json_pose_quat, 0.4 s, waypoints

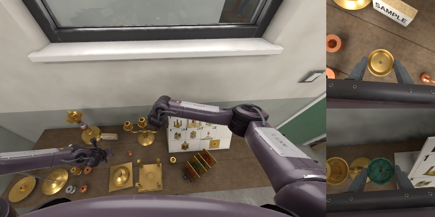R 517 44 1000, 46 4 -89, 10 -99 0, 57. L 375 362 859, 37 17 -91, 42 -91 0, 57. Base. Camera 132 5 1605, 64 1 -77, 2 -100 0
{"right": {"position": [0.517, 0.044, 1.000], "rotation": [0.010, -0.970, -0.050, -0.238], "gripper": 0.057}, "left": {"position": [0.375, 0.362, 0.859], "rotation": [0.046, -0.955, -0.209, -0.203], "gripper": 0.057}, "base": [0.000, 0.000, 0.000]}

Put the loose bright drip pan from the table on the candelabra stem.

{"right": {"position": [0.516, 0.042, 1.025], "rotation": [0.010, -0.970, -0.050, -0.239], "gripper": 0.044}, "left": {"position": [0.374, 0.342, 0.874], "rotation": [0.041, -0.960, -0.188, -0.203], "gripper": 0.044}}
